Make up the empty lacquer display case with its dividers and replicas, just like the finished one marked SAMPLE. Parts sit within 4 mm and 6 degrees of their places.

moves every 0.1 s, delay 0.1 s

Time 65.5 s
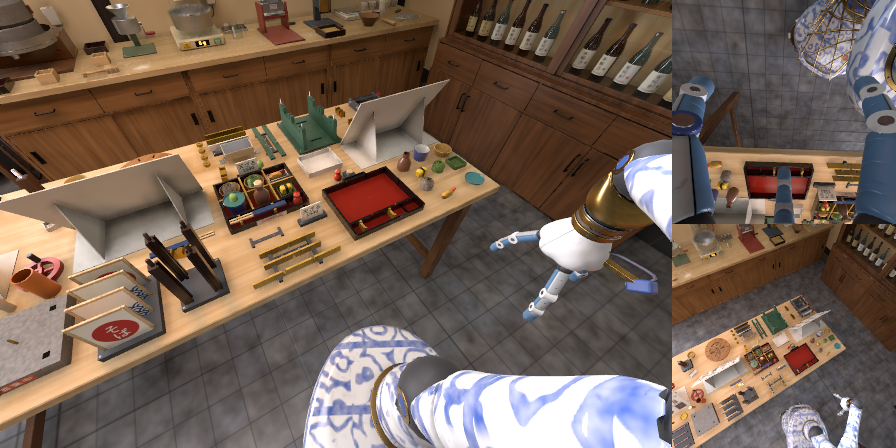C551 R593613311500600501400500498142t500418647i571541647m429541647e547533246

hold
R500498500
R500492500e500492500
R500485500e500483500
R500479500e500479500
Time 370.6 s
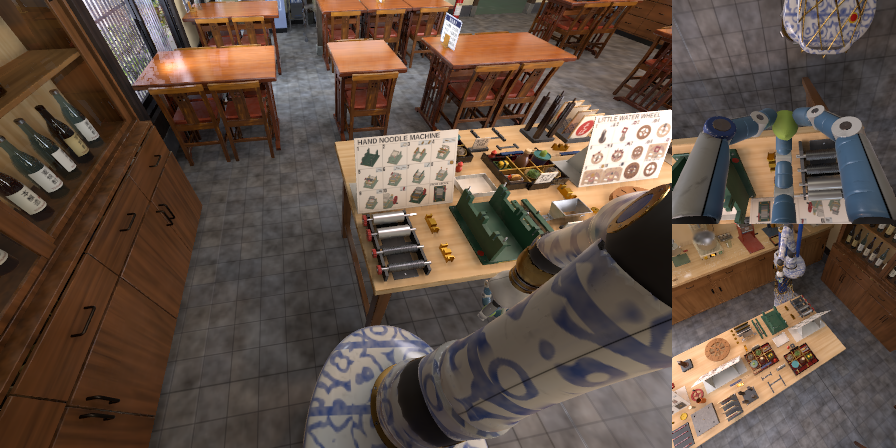C551 R593658313500600500412500548019t500483646i516510647m484509646e557534272

B502538446
B502541442
B502544438
B503547434
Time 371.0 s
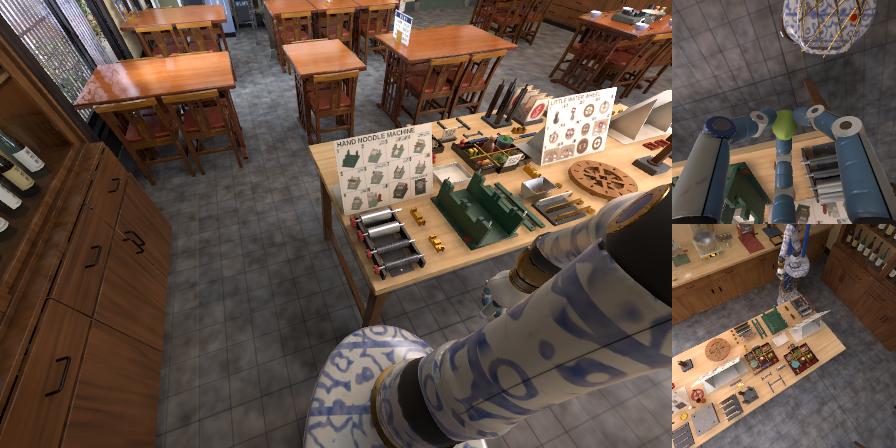C551 R593658313500600500412500548019t500483647i516509646m484509646e557534272

B503549431
B503551428
B504552426
B504554424
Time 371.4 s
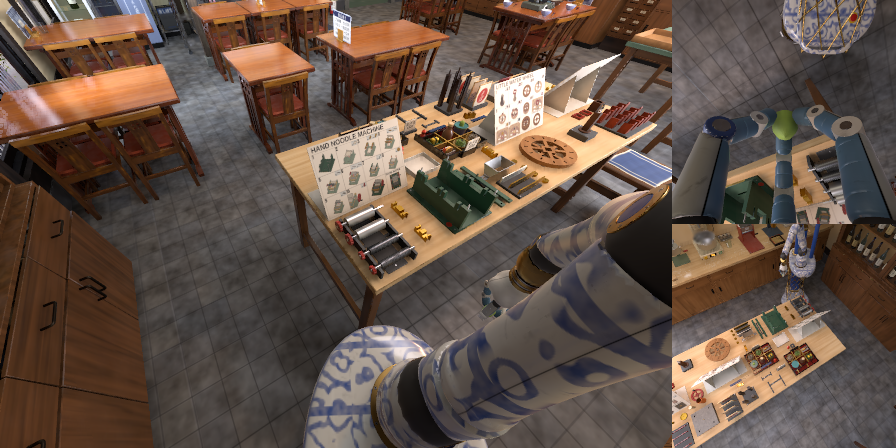C551 R593657313500600500412500548019t500483647i516509646m484509646e557534272

B504555422
B504555421
B504556420
B504556422
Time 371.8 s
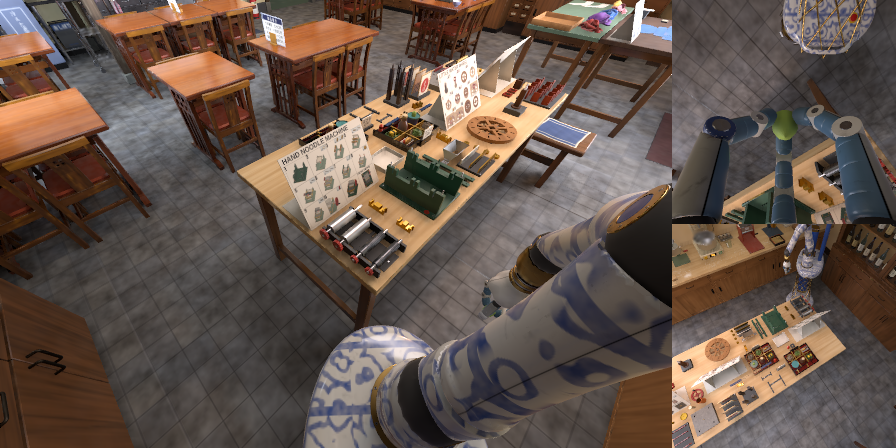C551 R593657313500600500412500548019t500483647i516509646m484509646e557534272

B504556421
B504554423
B504554424
B503552426
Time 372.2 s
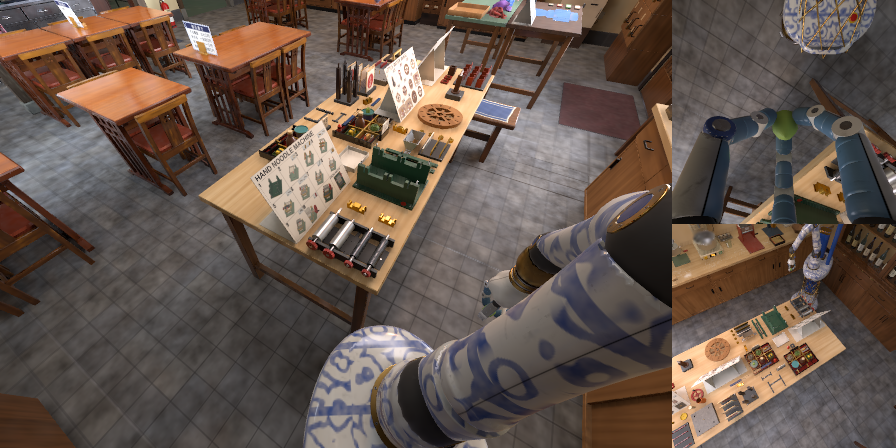C551 R593658313500600500412500548019t500483647i516509646m484509646e557534272

B503550429
B503548432
B503546435
B503543439
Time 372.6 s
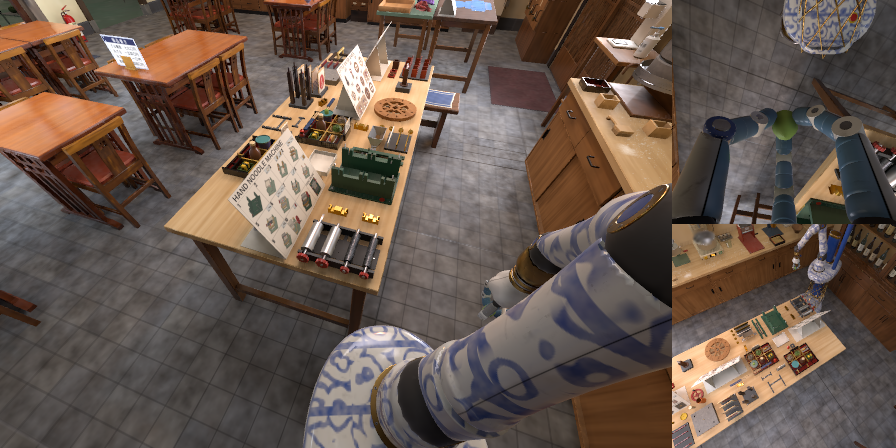C551 R593657313500600500412500548019t500483647i516509646m484509646e557534272

B502540443
B501537448
Rt501511495i485491492m511493495 B501534453
B502530458
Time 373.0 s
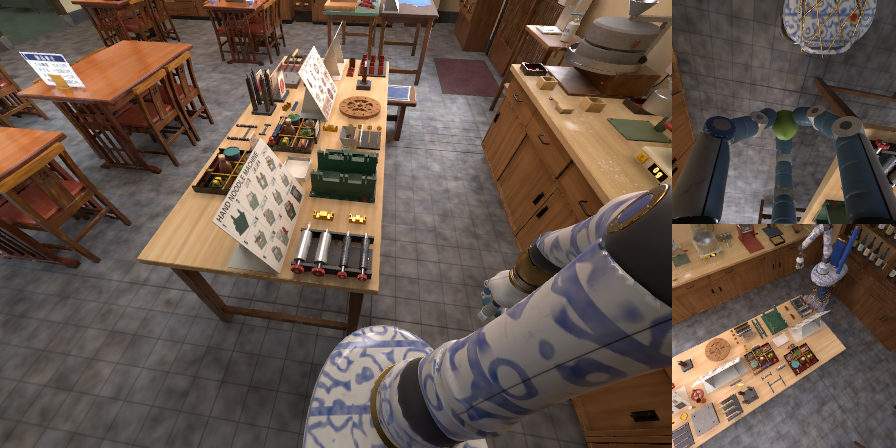C551 R593657313500600500412500548019t500483647i516509646m484509646e557534272

B501525464
B500521469
B500518475
B501514482
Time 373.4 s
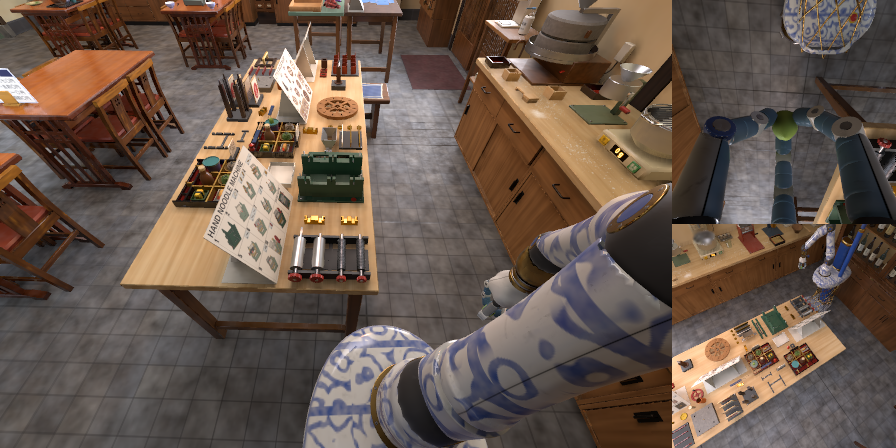C551 R593657313500600500412500548020t500483647i516510646m484509646e557534272

B501509488
B500504493
hold
hold
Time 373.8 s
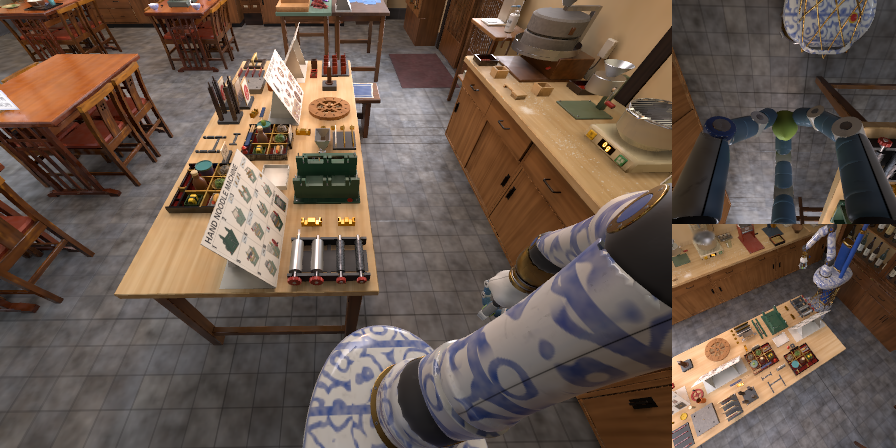C551 R593657313500600500412500548020t500483647i516510646m484509646e557534272

hold
Rt501511495i486489492m513494494
hold
hold
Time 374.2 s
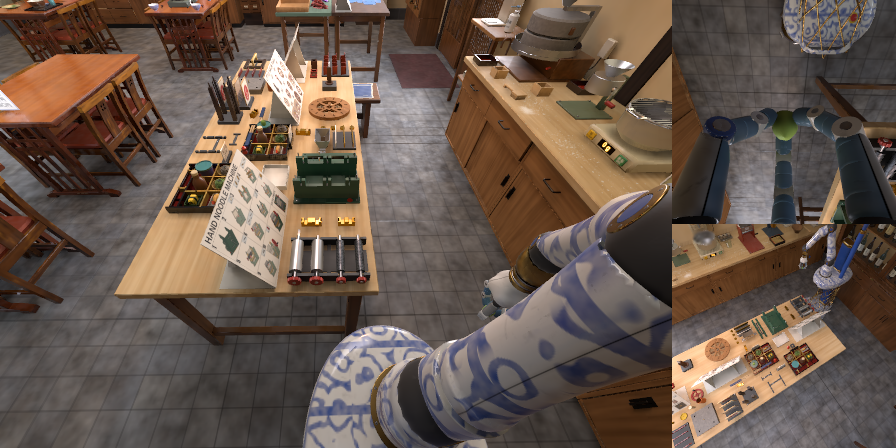C551 R593658313500600500412500548020t500483647i516509646m484509646e557534272

hold
B500502500
B500505500
B500508500
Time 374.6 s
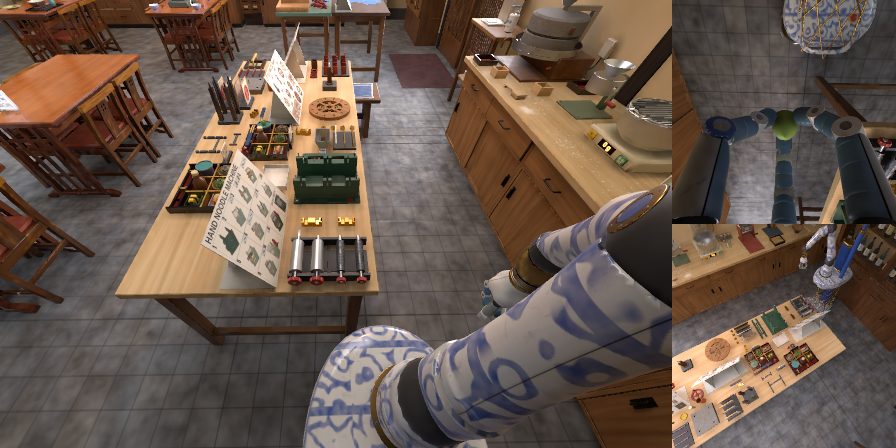C551 R593658313500600500412500548020t500483647i516509646m484509646e557534272

B500512500
B500515500
B500518500
B500521500
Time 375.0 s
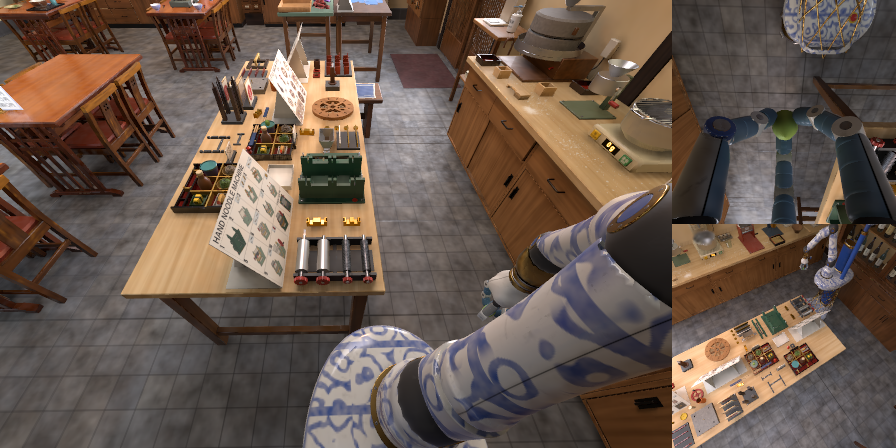C551 R593658313500600500412500548020t500483647i516509646m484509646e557534272

B500524500
B500527500
B500530500
B500533500
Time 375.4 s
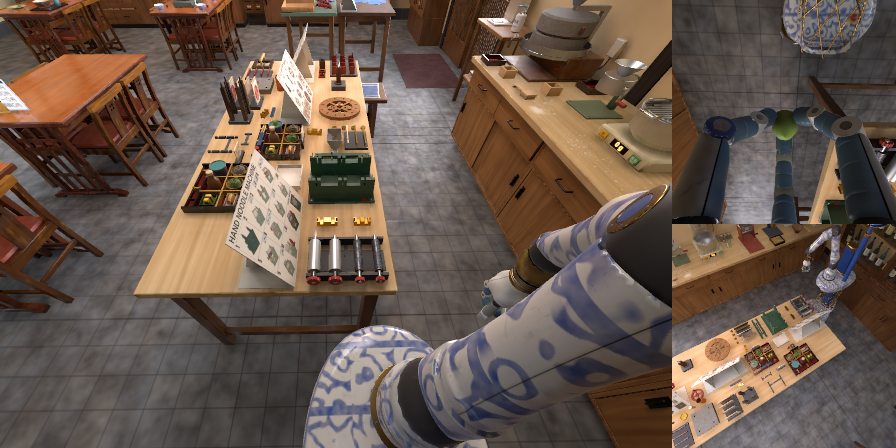C551 R593658313500600500412500548020t500483647i516509646m484509646e557534272

B500535500
Rt501511495i486490492m512493494 B500538500
B500540500
B500543500
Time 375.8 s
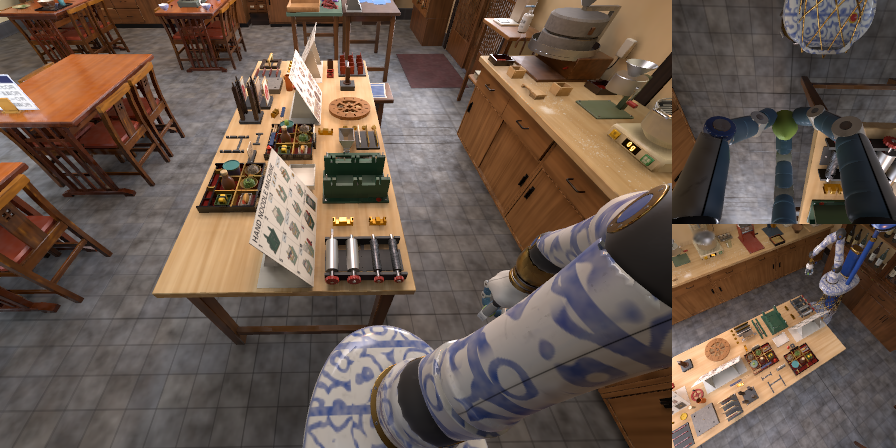C551 R593658313500600500412500548020t500483647i516509646m484509646e557534272

B500545500
B500547500
B500548500
B500551500
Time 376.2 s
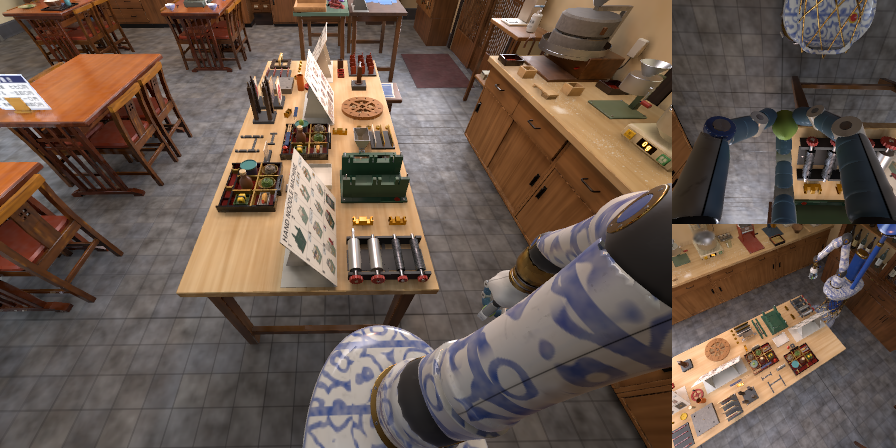C551 R593658313500600500412500548020t500483647i516509646m484509646e557534272

B500552500
B500553500
B500554500
B500556500
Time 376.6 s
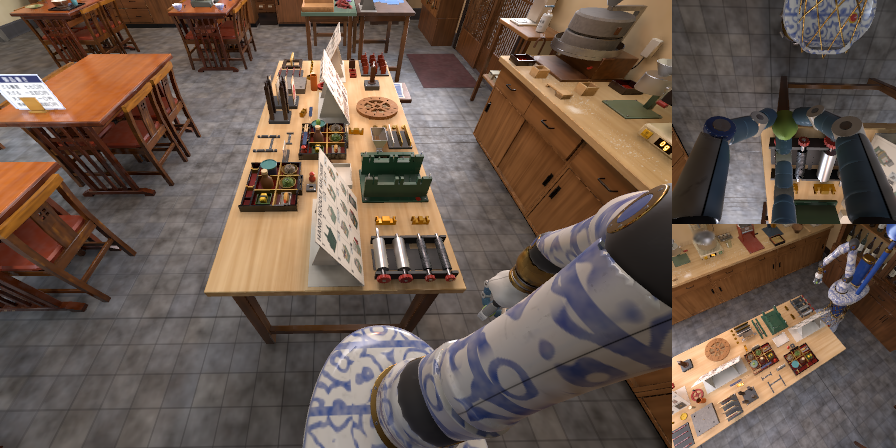C551 R593658313500600500412500548020t500483647i516509646m484509646e557534272

B500556500
B500556500
B500557500
B500557500
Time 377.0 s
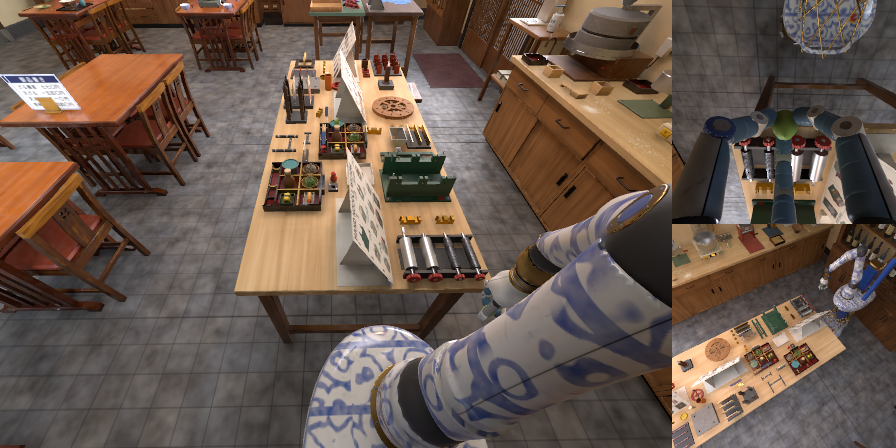C551 R593658313500600500412500548020t500483647i516509646m484509646e557534272

B500558500
B500558499
B500557499
B500556500
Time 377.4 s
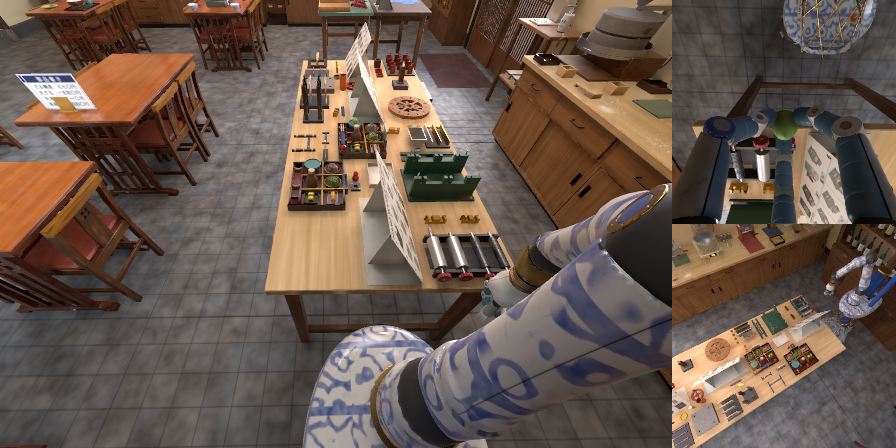C551 R593657313500600500412500548020t500483647i516509646m484509646e557534272

B500555500
B500554500
B500554500
B500552500
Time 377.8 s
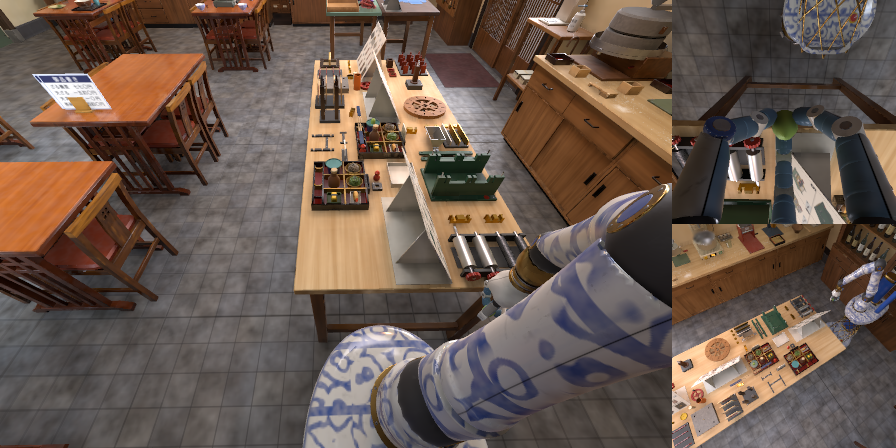C551 R593657313500600500412500548020t500483647i516509646m484509646e557534272

B500550500
B500549500
B500548500
B500545500
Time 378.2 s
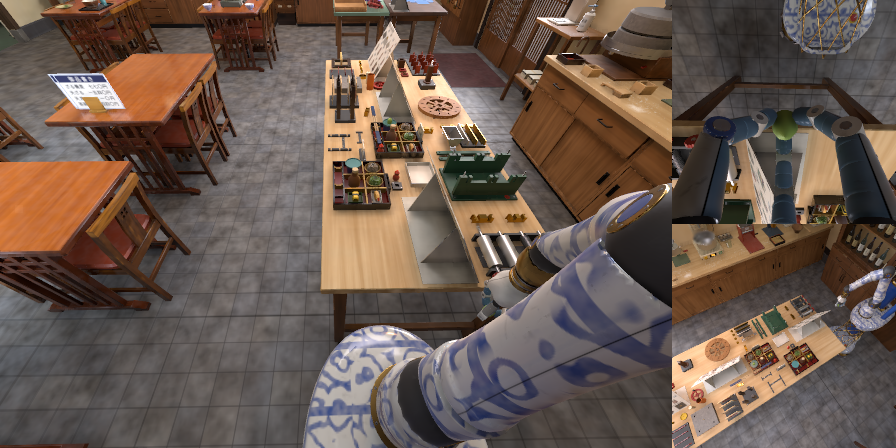C551 R594657313500600500412500548020t500483647i516509646m484509646e557534272

B500543500
B500541500
B500539500
B500536500
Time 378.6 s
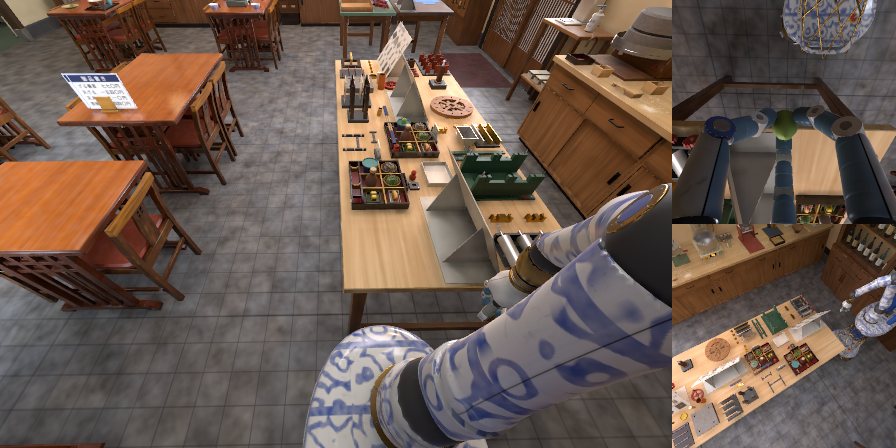C551 R593657313500600500412500548020t500483647i516509646m484509646e557534272

Rt501511495i485491492m512492494 B500533500
B500531500
B500528500
B500525500
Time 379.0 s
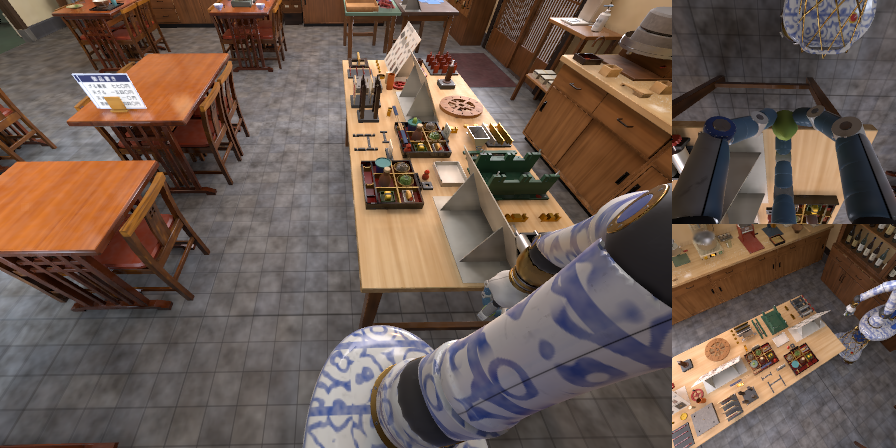C551 R594657313500600500412500548020t500483647i516510646m484508646e558534272

B500522500
B500518500
B500516500
B500513500
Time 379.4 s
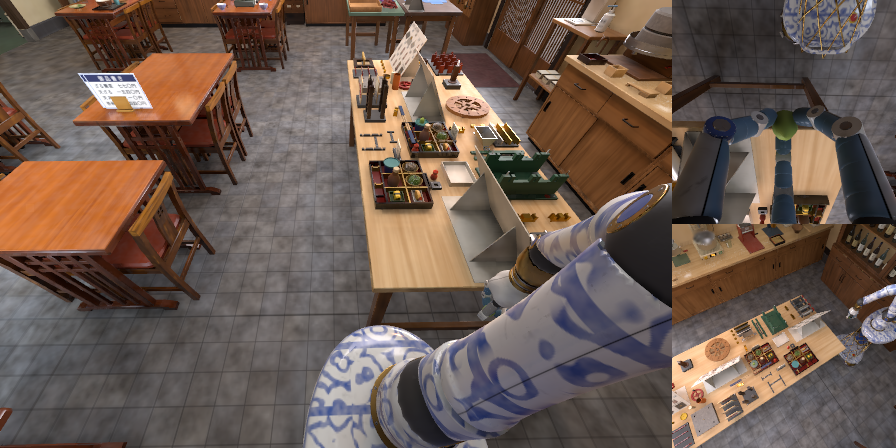C551 R593658313500600500412500548020t500483647i516510646m484508646e557534272

B500509500
B500506500
hold
B500502498
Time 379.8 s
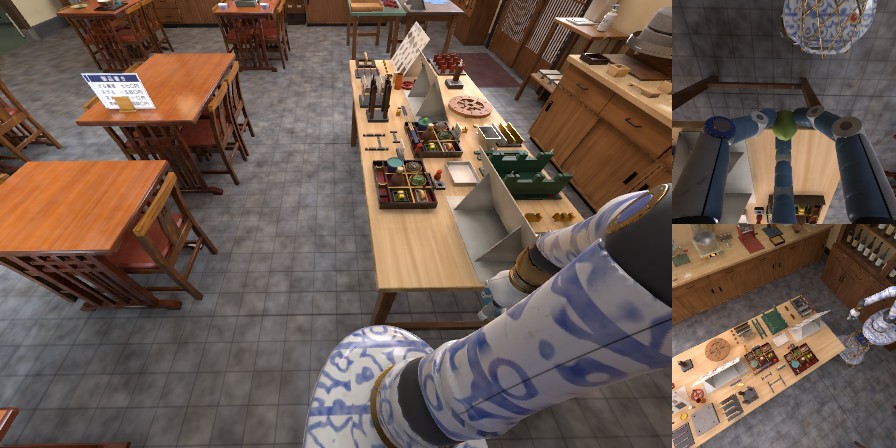C551 R593657313500600500412500548020t500483647i516510646m484508646e557534272

B500505493
Rt501511495i486490492m512494494 B500509487
B500514481
B501518475
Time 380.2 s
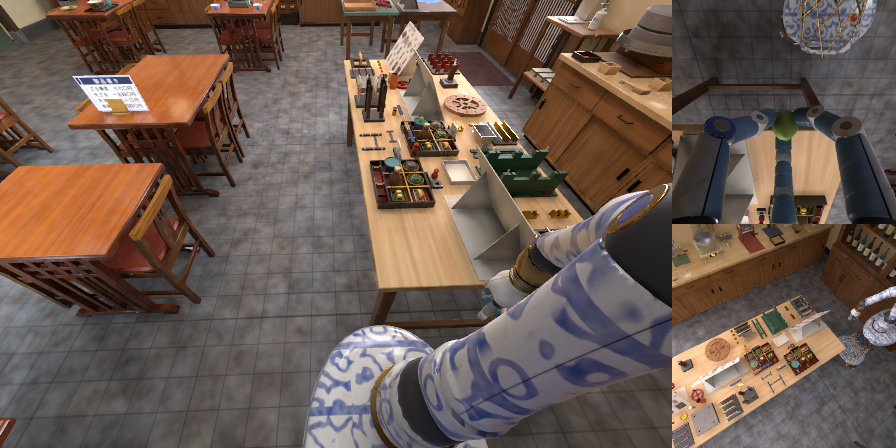C551 R593658313500600500412500548020t500483647i516510646m484509646e557534272

B501522469
B501526464
B501530459
B501534454
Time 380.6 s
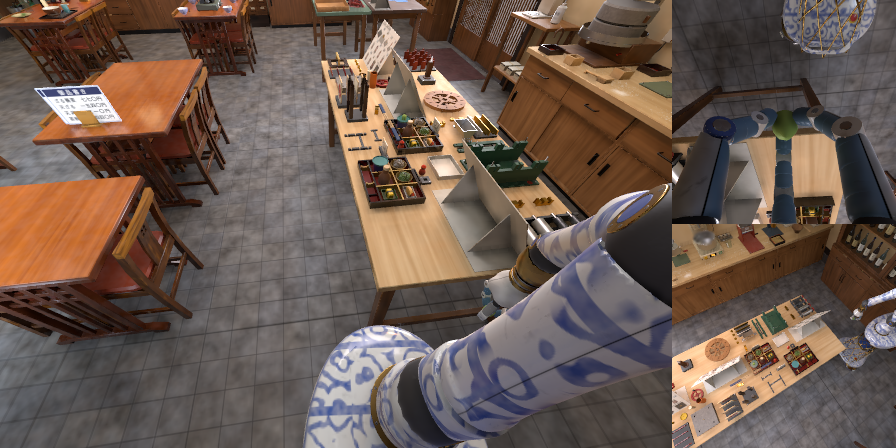C551 R593658313500600500412500548020t500483647i516509646m484509646e557534272

B502537449
B502540444
B502543441
B503546438
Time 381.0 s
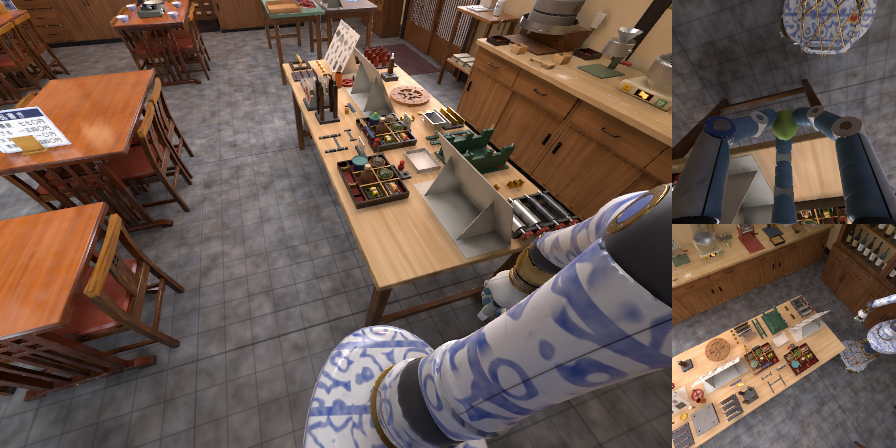C551 R593658313500600500412500548020t500483647i516509646m484509646e557534272

B503549434
B503551430
B503552428
B504553427
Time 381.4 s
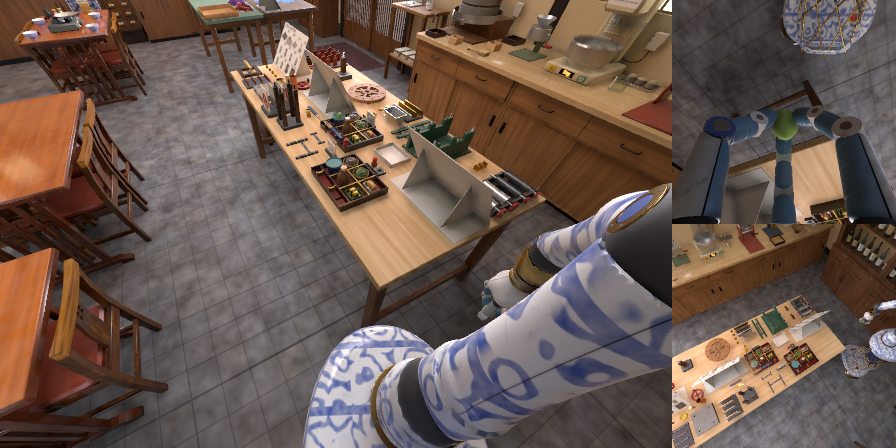C551 R593657313500600500412500548020t500483647i516509646m484509646e557534272

B504554425
B504555424
B504556424
B504556423
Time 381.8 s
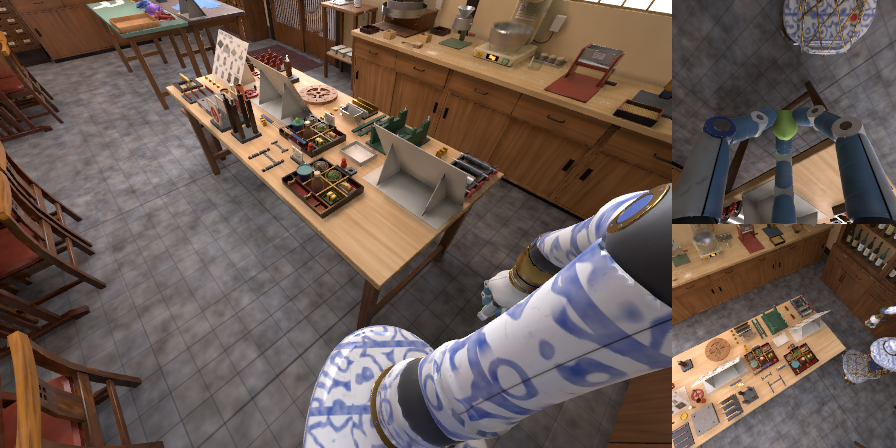C551 R593658313500600500412500548020t500483647i516509646m484509646e557534272

B504556423
B503555424
B503554426
B504553428
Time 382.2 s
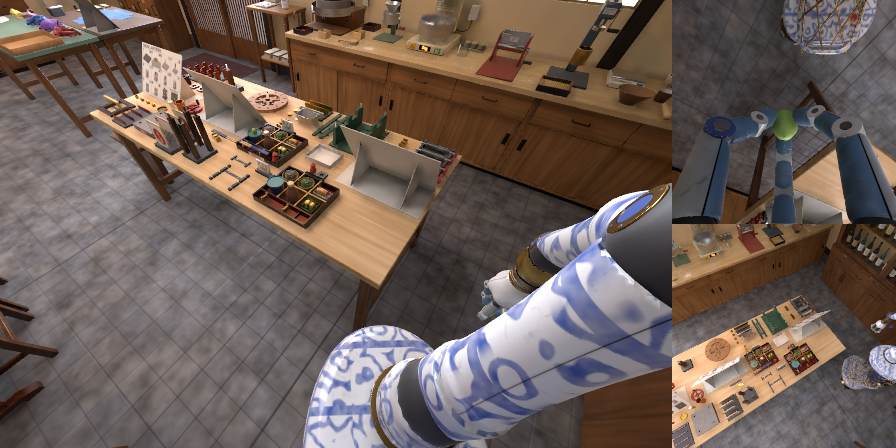C551 R593657313500600500412500548020t500483647i516509646m484509646e557534272

B504551430
B503549433
B502547435
B502544439
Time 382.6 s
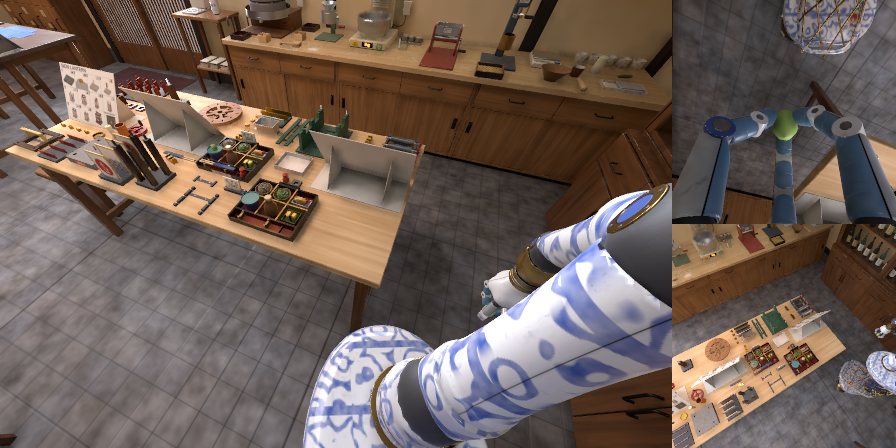C551 R593657313500600500412500548020t500483647i516509646m484509646e557534272

B502542443
B502539447
B502536451
B502532456
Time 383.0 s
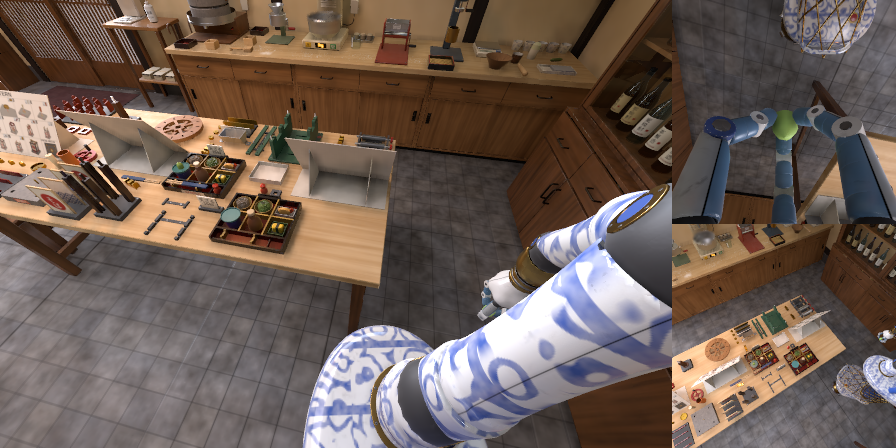C551 R593657313500600500412500548020t500483647i516509646m484509646e557534272

B501528461
B501524467
B500520473
B500516478
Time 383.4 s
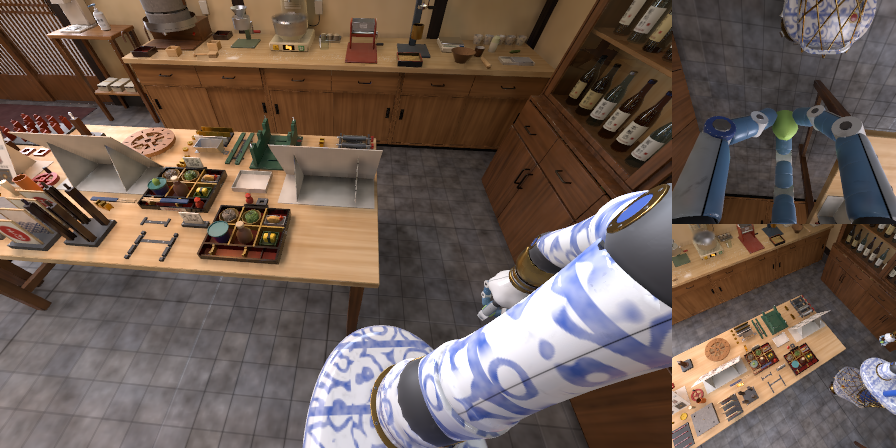C551 R593657313500600500412500548020t500483647i516509646m484509646e557534272

B500512484
B500508490
B500503495
hold
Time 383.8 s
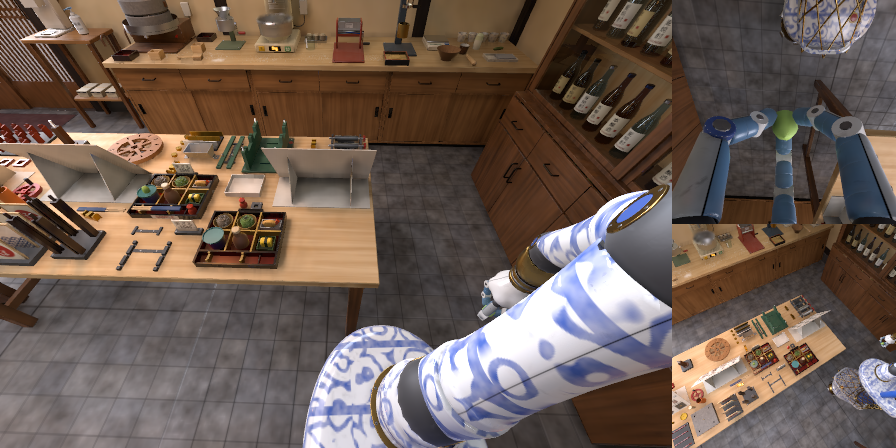C551 R594657313500600500412500548020t500483647i516509646m484509646e558534272

hold
hold
hold
B500502500
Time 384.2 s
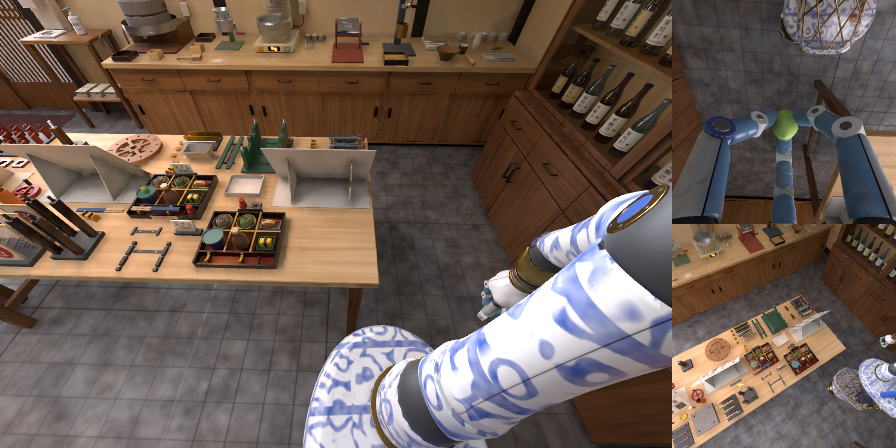C551 R593657313500600500412500548020t500483647i516509646m484509646e557534272

B501506500
B503510500
B504515499
B505520499
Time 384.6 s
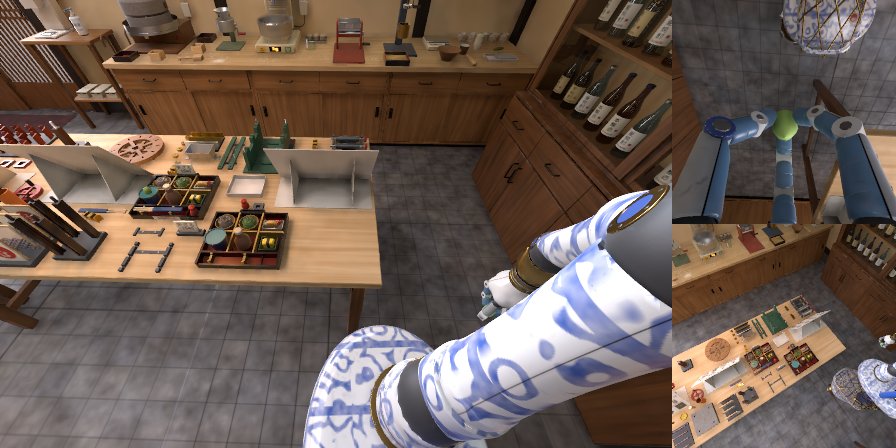C551 R593658313500600500412500548020t500483647i516509646m484509646e557534272

B505524500
B506528500
B508532499
B509536499
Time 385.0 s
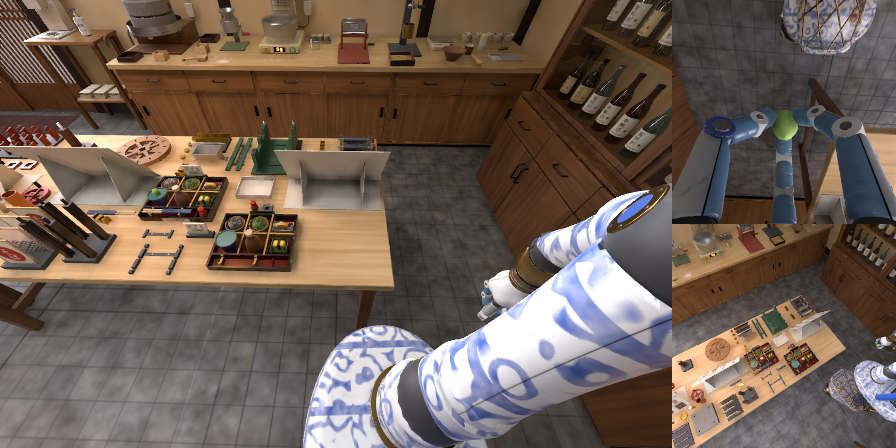C551 R593658313500600500412500548020t500483647i516509646m484509646e557534272

B509540499
B510543499
B511546499
B511550499
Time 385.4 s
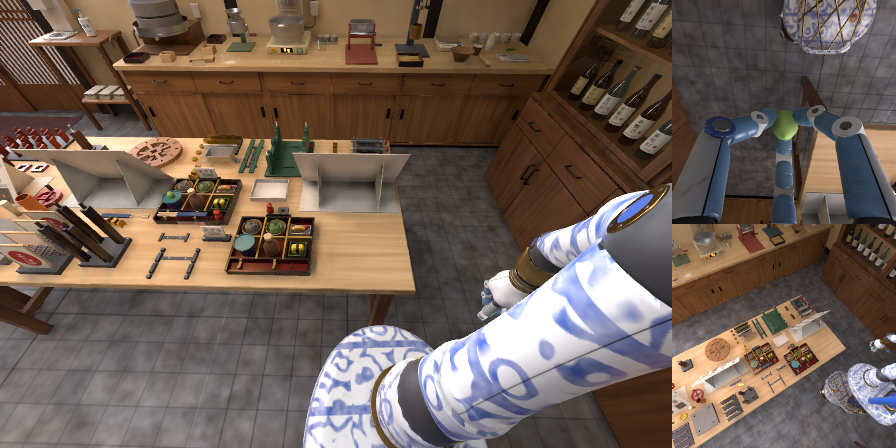C551 R593658313500600500412500548020t500483647i516509646m484509646e557534272

B512553499
B513555499
B514557499
B514560499
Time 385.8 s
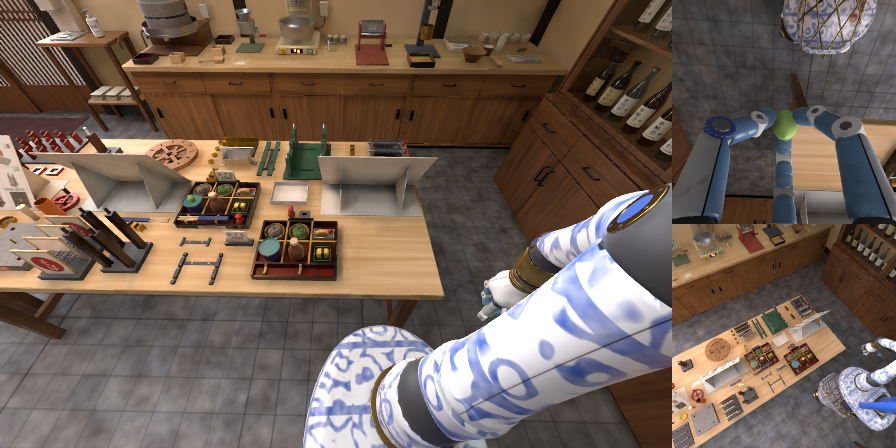C551 R593658313500600500412500548020t500483647i516509646m484509646e557534272

B514562499
B515563499
B515564498
B515565498
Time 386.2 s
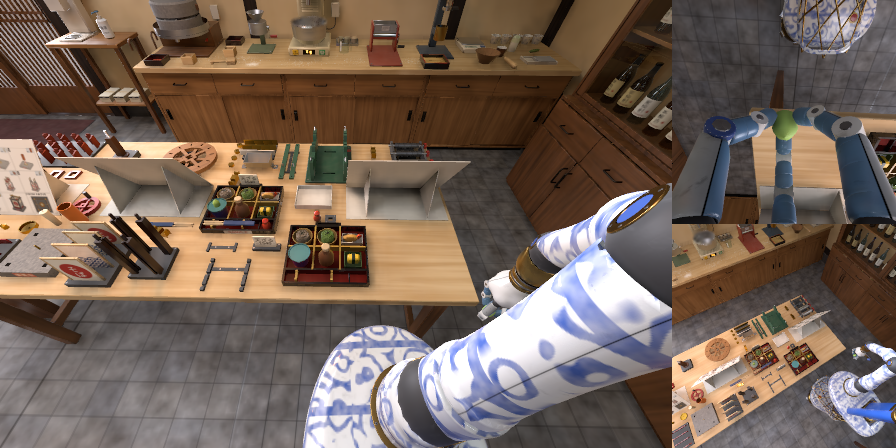C551 R593658313500600500412500548020t500483647i516509646m484509646e557534272

B515565499
B515566499
B515565499
B515564499
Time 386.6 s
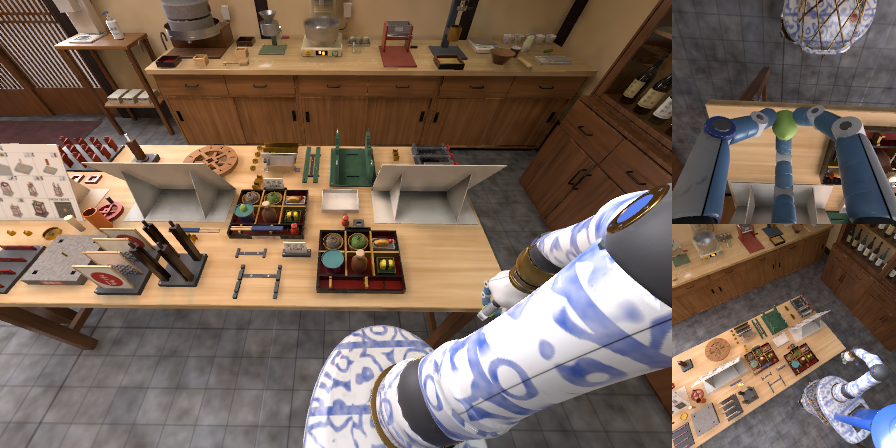C551 R594657313500600500412500548020t500483647i516509646m484509646e557534272

B515564498
B515563498
B515561499
B514560499
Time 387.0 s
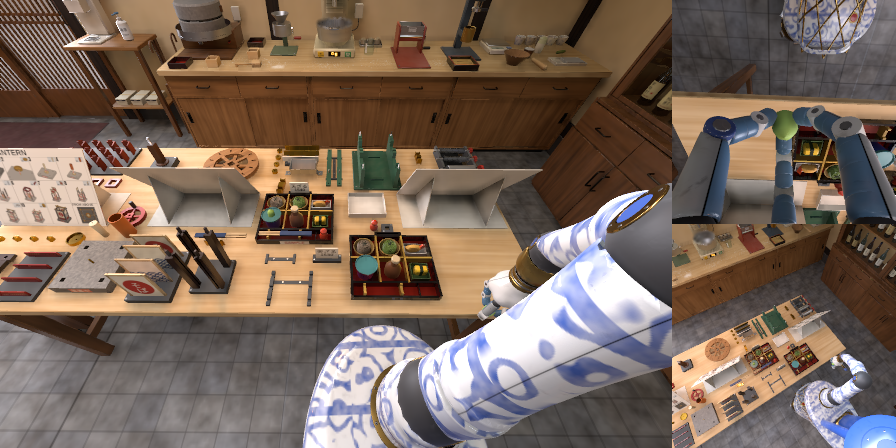C551 R593658313500600500412500548020t500483647i516509646m484509646e557534272

B513557499
B513555499
B512553499
B512550499
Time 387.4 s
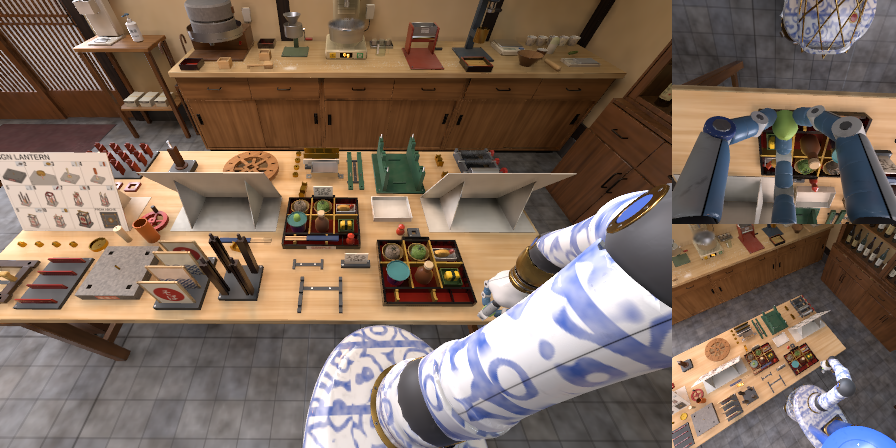C551 R593658313500600500412500548020t500483647i516509646m484509646e557534272

B511547499
B510543499
B509540499
B508536499
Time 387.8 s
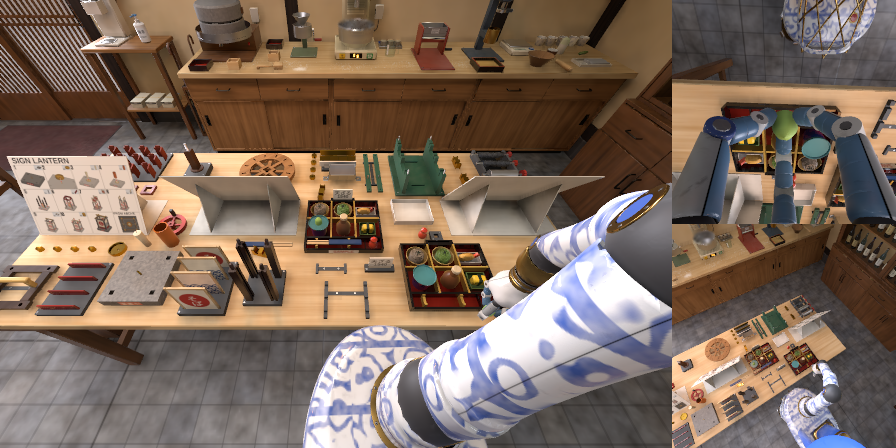C551 R593657313500600500412500548020t500483647i516509646m484509646e557534272

Rt501511495i487489492m512494494 B508532499
B507528500
B505524500
B504519499
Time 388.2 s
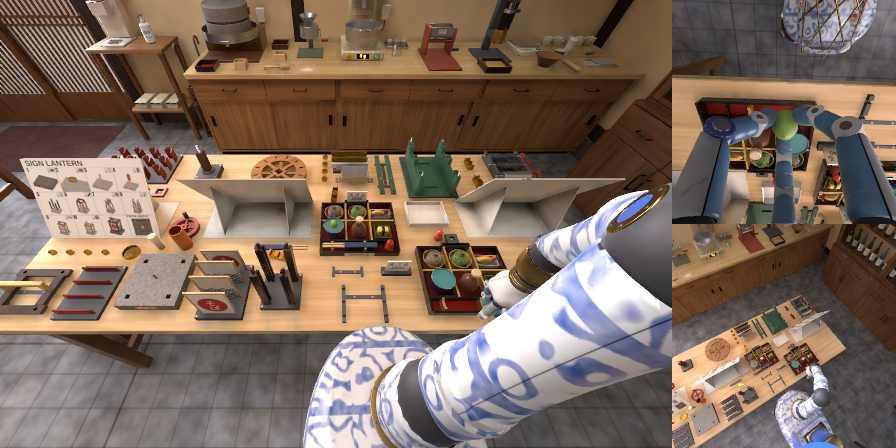C551 R594657313500600500412500548020t500483647i516509646m484509646e557534272

B504515500
B503511500
B501506500
hold
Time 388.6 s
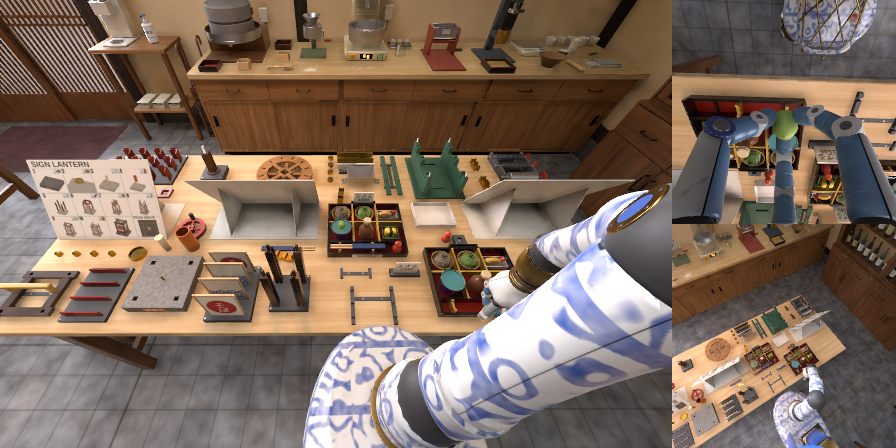C551 R594657313500600500412500548020t500483647i516509646m484509646e558534272

hold
hold
hold
hold
